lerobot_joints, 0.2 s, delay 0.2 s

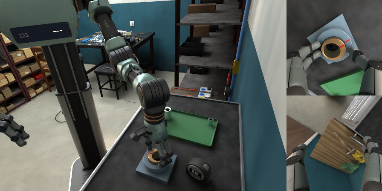R joints 61 -20 53 -11 -115 -77, 641 -55 260, 0 0 -100, 0 100 0, 126, tips 0 -75 146, 12 74 147, -12 74 147. L joints 38 12 58 10 -96 11, 609 345 56, 2 -1 -100, -95 -30 -1, 63, tips 0 41 145, 12 -39 146, -12 -38 146. Torso joints 920. Base. Camera 1017 240 538, -84 16 -51, 23 97 -8
{"right_j1.pos": 61.0, "right_j2.pos": -19.9, "right_j3.pos": 52.8, "right_j4.pos": -10.5, "right_j5.pos": -114.9, "right_j6.pos": -76.8, "right_grip.pos": 100, "right_thumb_x.pos": 0.0, "right_thumb_y.pos": -74.9, "right_thumb_z.pos": 145.6, "right_index_x.pos": 11.5, "right_index_y.pos": 73.6, "right_index_z.pos": 146.7, "right_middle_x.pos": -11.5, "right_middle_y.pos": 73.6, "right_middle_z.pos": 146.7, "left_j1.pos": 38.4, "left_j2.pos": 12.2, "left_j3.pos": 58.2, "left_j4.pos": 10.3, "left_j5.pos": -96.1, "left_j6.pos": 11.0, "left_grip.pos": 50, "left_thumb_x.pos": 0.0, "left_thumb_y.pos": 41.4, "left_thumb_z.pos": 145.4, "left_index_x.pos": 11.5, "left_index_y.pos": -39.3, "left_index_z.pos": 146.4, "left_middle_x.pos": -11.5, "left_middle_y.pos": -38.4, "left_middle_z.pos": 146.2, "t1.pos": 920.2, "forward.pos": 0.0, "left.pos": 0.0, "turn_left.pos": 0.0}

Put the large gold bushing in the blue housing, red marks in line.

{"right_j1.pos": 60.8, "right_j2.pos": -20.0, "right_j3.pos": 53.2, "right_j4.pos": -10.6, "right_j5.pos": -115.1, "right_j6.pos": -76.8, "right_grip.pos": 100, "right_thumb_x.pos": 0.0, "right_thumb_y.pos": -74.9, "right_thumb_z.pos": 145.6, "right_index_x.pos": 11.5, "right_index_y.pos": 73.6, "right_index_z.pos": 146.8, "right_middle_x.pos": -11.5, "right_middle_y.pos": 73.6, "right_middle_z.pos": 146.8, "left_j1.pos": 38.5, "left_j2.pos": 13.1, "left_j3.pos": 64.5, "left_j4.pos": 11.2, "left_j5.pos": -102.6, "left_j6.pos": 11.5, "left_grip.pos": 46, "left_thumb_x.pos": 0.0, "left_thumb_y.pos": 37.5, "left_thumb_z.pos": 145.7, "left_index_x.pos": 11.5, "left_index_y.pos": -36.5, "left_index_z.pos": 146.4, "left_middle_x.pos": -11.5, "left_middle_y.pos": -37.0, "left_middle_z.pos": 146.6, "t1.pos": 920.1, "forward.pos": 0.0, "left.pos": 0.0, "turn_left.pos": 0.0}
